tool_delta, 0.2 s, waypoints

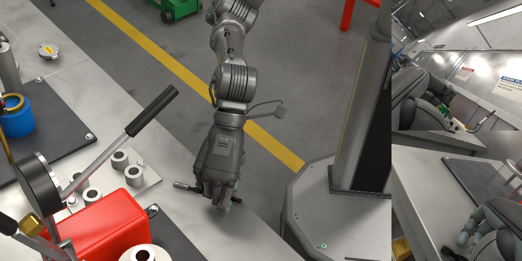R 60 849 676, 5 100 -2, -33 0 -94, 13, tips 20 33 128, 21 77 130, 7 51 88, -11 48 78, -25 46 71. L 842 661 476, -66 -3 -75, -69 43 59, 114, tips 18 13 147, 25 -124 148, 5 -124 149, -15 -125 145, -33 -123 122. Camera 855, -1 69 72, 100 1 0

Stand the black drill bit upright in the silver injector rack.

R501500513500500500499t500501499i500498499m500500500l499500500 L500500500500500500500
